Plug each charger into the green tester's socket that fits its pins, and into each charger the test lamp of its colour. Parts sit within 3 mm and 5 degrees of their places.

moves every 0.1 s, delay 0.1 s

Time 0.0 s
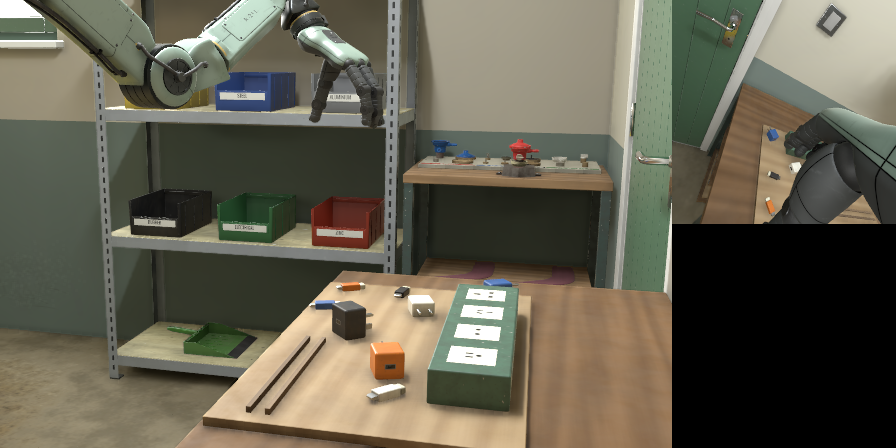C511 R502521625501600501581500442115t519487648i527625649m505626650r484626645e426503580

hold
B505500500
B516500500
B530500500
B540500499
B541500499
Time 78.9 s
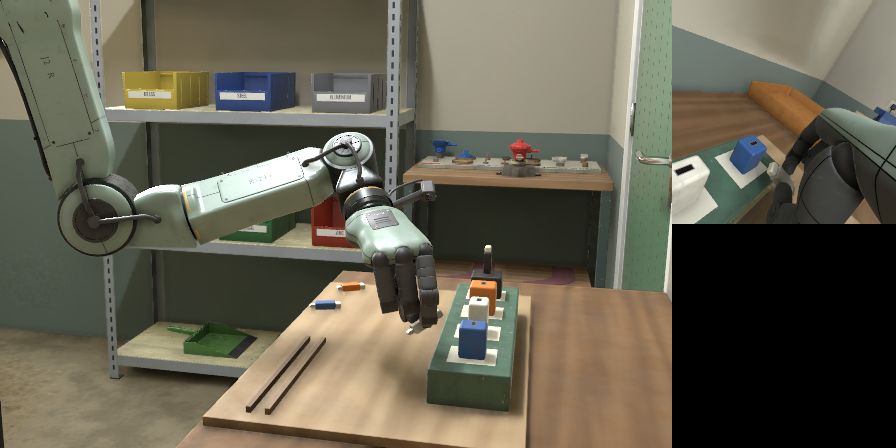C511 R526574487530592474506471405004t522539628i524570630m508554576r486552567e419547518

R517488518503509469500t501506498i501493497
R517488518504508468500t501507497i501492496
R518488517505507468500t501504499i501495498
R518489517506505468500i501496498
R517491515506503471500
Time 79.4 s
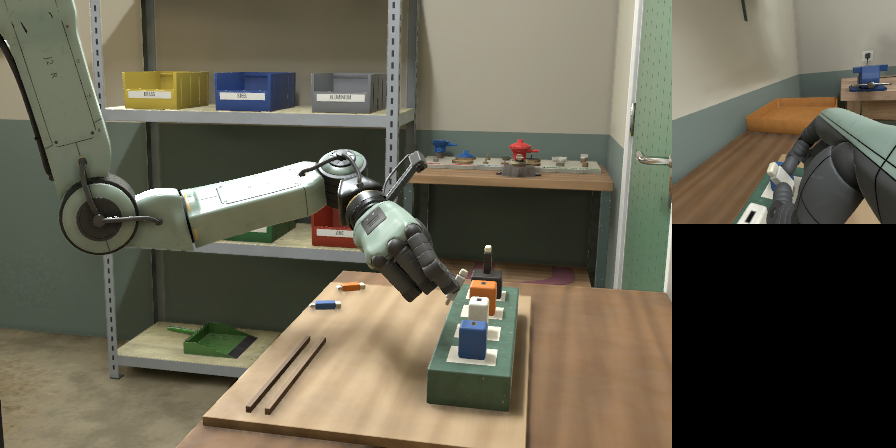C511 R538566497573561470475483405004t522539628i524570631m508554576r486552567e418547520

R514496513506502475500i501495497
R510501509506501482500i500496498
R506506506504500489500
R503506503502500494500i501496498
hold
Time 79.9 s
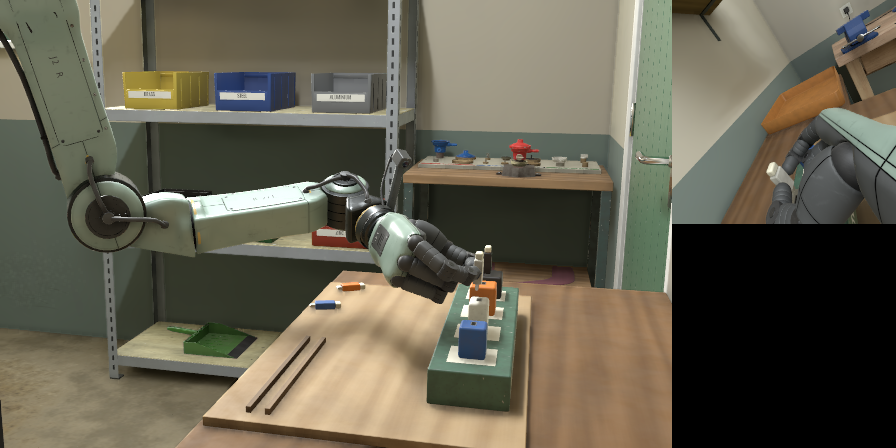C511 R544565502589535472470501405005t522538629i524570631m508554576r486552567e420547522

hold
hold
R500502499500497501500
R500503499499496501500
R500505498499497500500
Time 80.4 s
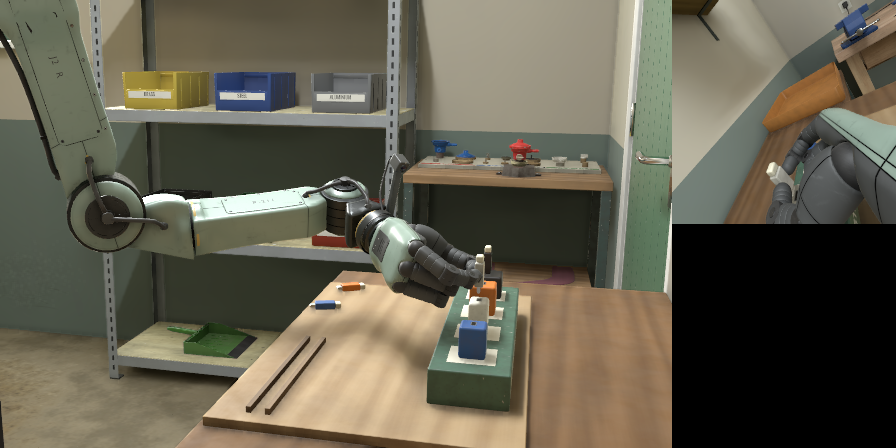C511 R545565503590534474472502404005t522538629i525570631m508554576r486552567e419547521

R501506499499497500500
R500507500
R500506500
R500504500
R500501500
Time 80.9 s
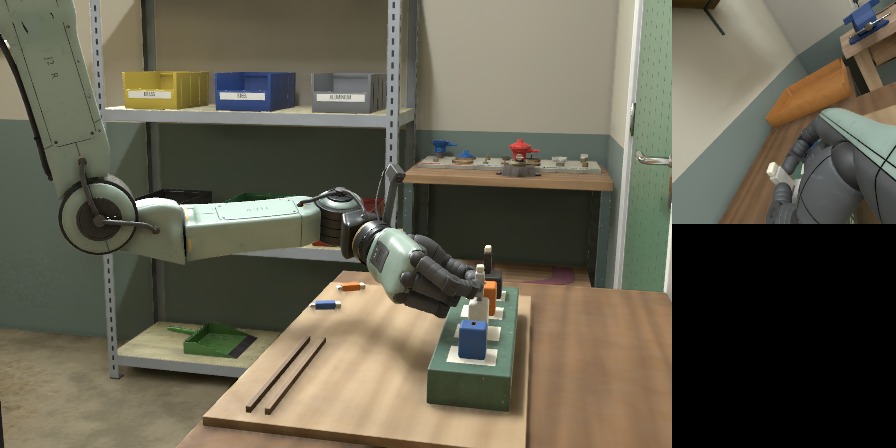C511 R545569502591534477475501403005t522538629i525570631m508554576r486552567e417547520

hold
hold
R500501500i501495497
R499503500t501505498
R499505500t501506498i501493497
R499506500
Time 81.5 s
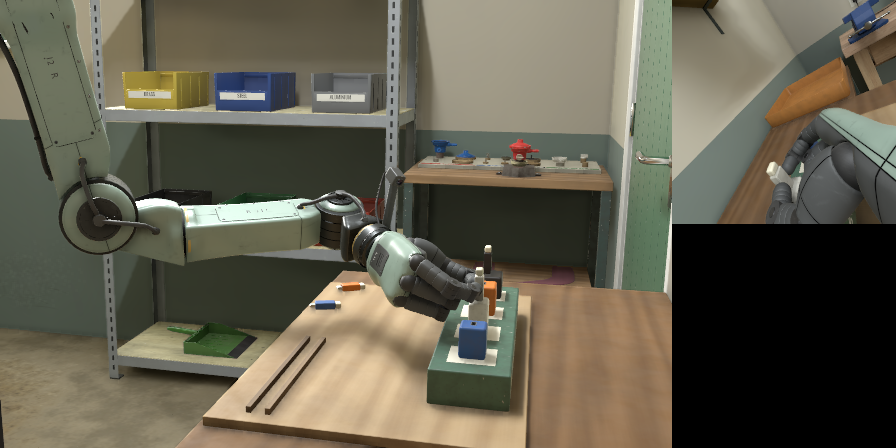C511 R545570502591534477475501403005t523538628i525570630m508554576r486552567e417547520

Rt500508497i501492496
Rt499509497i501491496
R500505500t500511496i502490495
Rt500512495i502489494
R499504500t500509496i502491495
R500502500t500503499i501497499
R500501500t500499500i499500500
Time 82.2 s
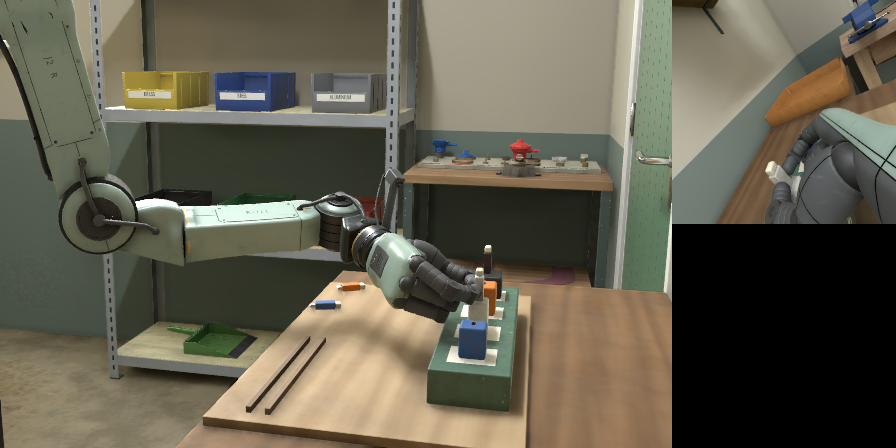C511 R545570502591534477475501403004t524539628i525570630m508554576r486552567e417547520

Ri499501500
Rt500499500
Rt500499500i500501500
Rt500496501i500503500
R500500500t499492501i499509500m500499504r500498504
Rt499494500m500499507r500497507
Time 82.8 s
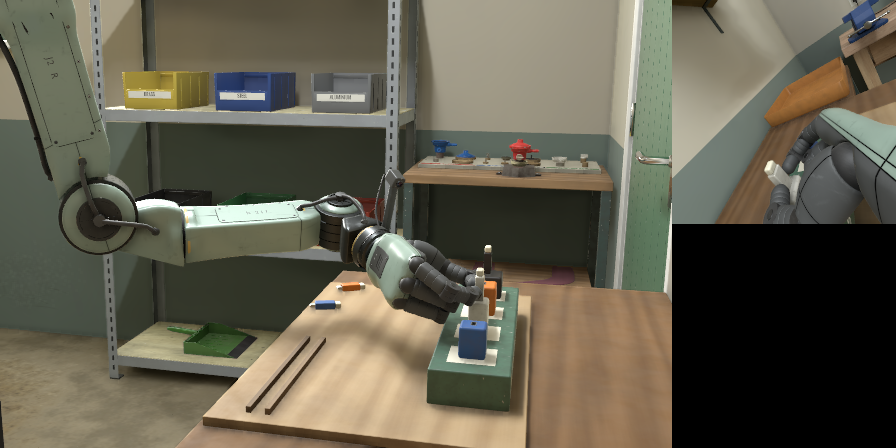C511 R545570502591534477475501403013t524533629i524575631m508554577r486552568e417547520

Rt499499499m500500507r500497508
Rm500500507r500499507
R499499500m500500506r500499505
R495497501m500499505r500500503
R491494502r500500502
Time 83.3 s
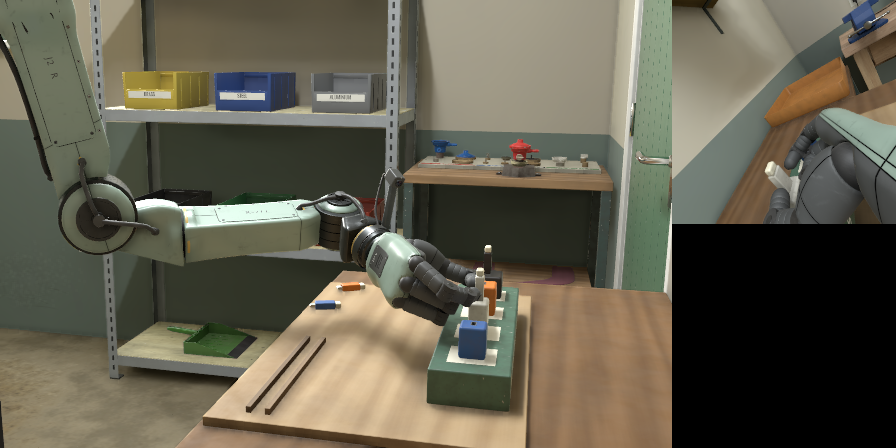C511 R544570502591534477475501403016t523532628i523580631m508553587r486548578e417547520

R486491505500499503500
R484489509499498506500
R484490512498497511500
R486493515498496516500
R490496516498494520500
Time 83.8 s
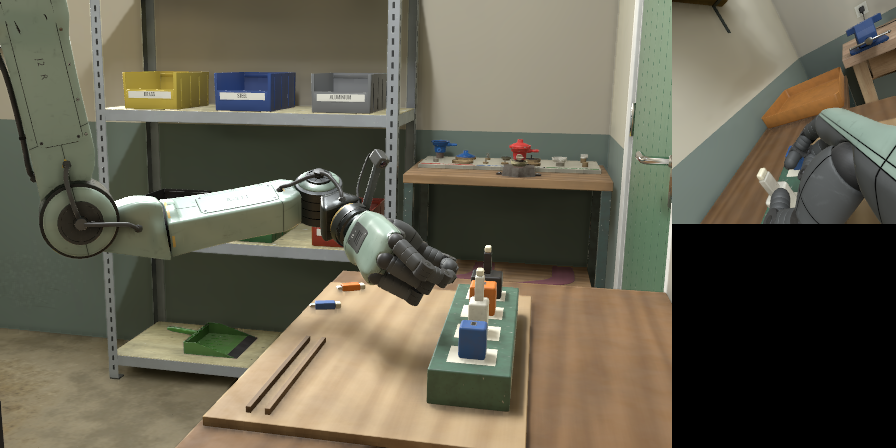C511 R535565508585548480480495402015t522532628i523580631m508552589r486549580e410548519

R494499518498492523500
R496500518498490524500
R497501518498488524500
R496501518498487524500
R496501518499486523500
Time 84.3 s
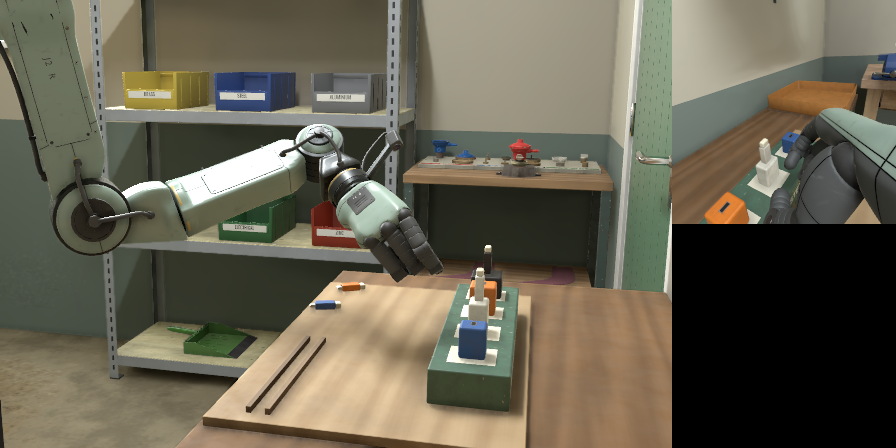C511 R531567519558581492504487401015t522532628i523580631m508552589r486549580e416547522

R497501518499485523500
R497502518499484522500
R497503518500483521500
R497503518501482521500
R497503518501480521500
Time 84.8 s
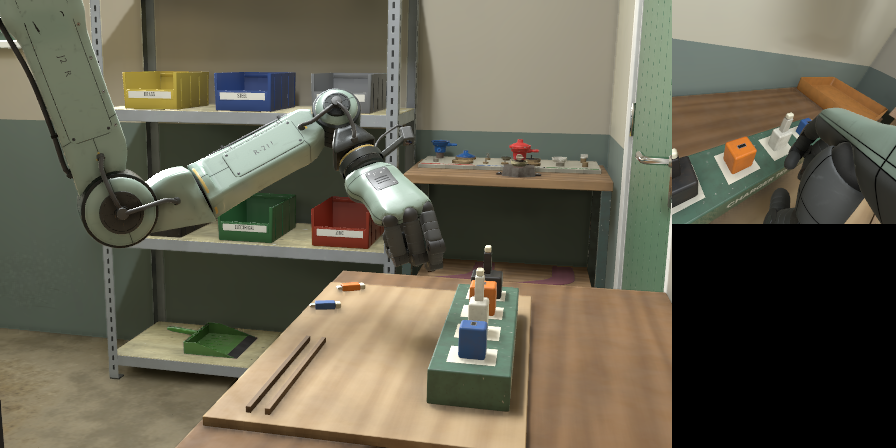C511 R528569528525597503535494407015t522532628i523580631m508552589r486549580e423546524

R497503519501479520500
R497503519502479518500
R496504519503478517500
R496504519504477517500
R496504519504477516500
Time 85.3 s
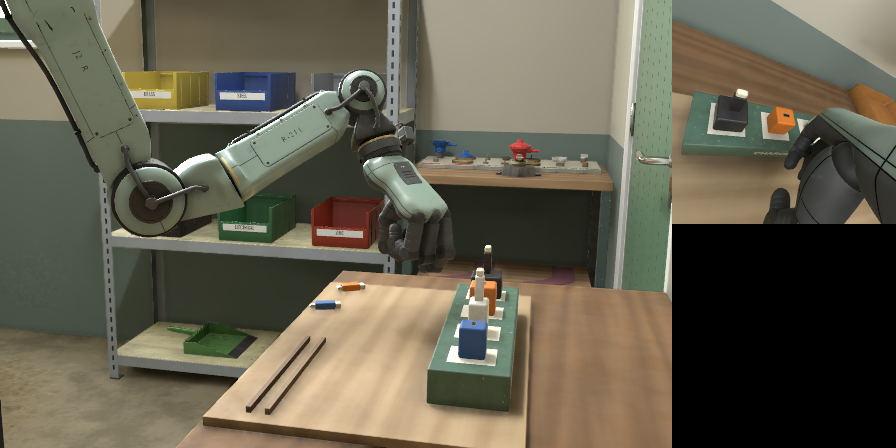C511 R524571539486599509569516429015t522532628i523580631m508552589r486549580e432543527

R496504520504476515500
R496504520505475514500
R496504520506475513500
R495505520506474512500
R495505520507474510500
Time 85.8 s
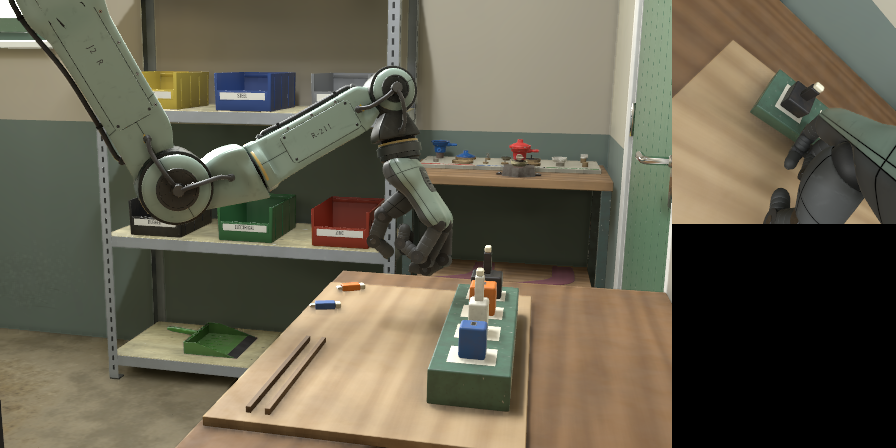C511 R521573550457590503585542469015t522532628i523580631m508552589r486549580e441539529

R494504520508474509500
R494504520509473508500
R494505520510473507500
R494505521510473506500
R493504521510473505500
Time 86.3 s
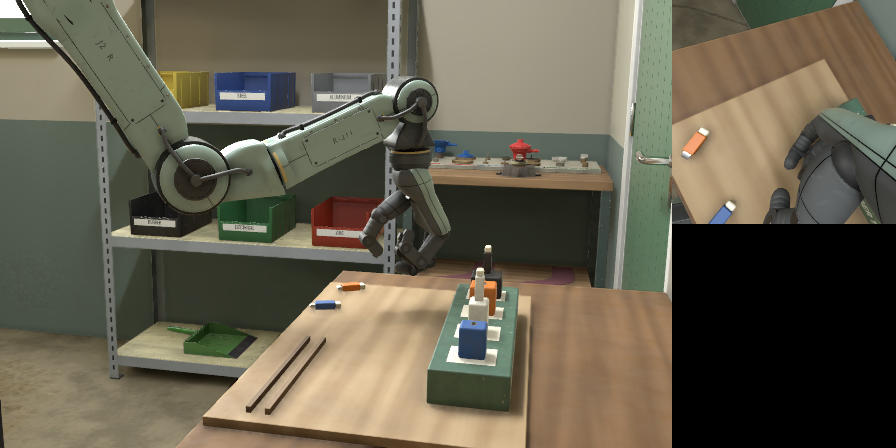C511 R517576562444582488578557527015t522532628i523580631m508552589r486549580e448535531

R492504521511473504500
R492504521513472503500
R492503520513472502500
R492503519513473501500
R492504520514473500500
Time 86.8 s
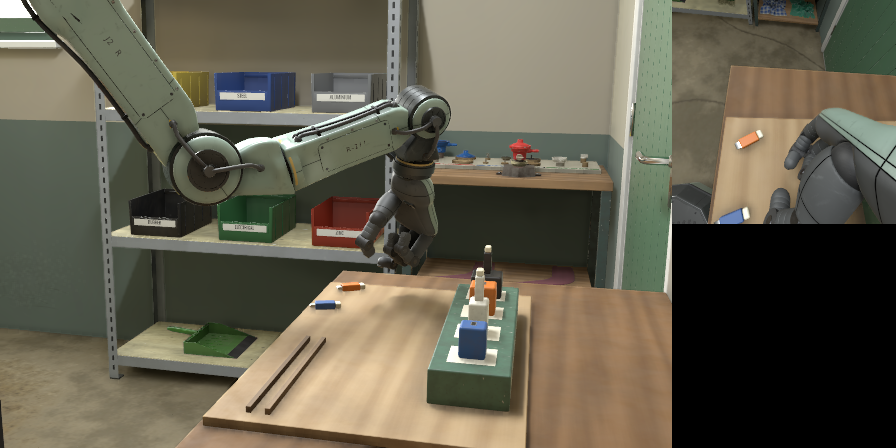C511 R513577572449583478550550571015t522532628i523580631m508552589r486549580e451533533

R492504520515473499500
R491503519516474499500
R491503518517474498500
R491503517517475496500
R491504517517476495500
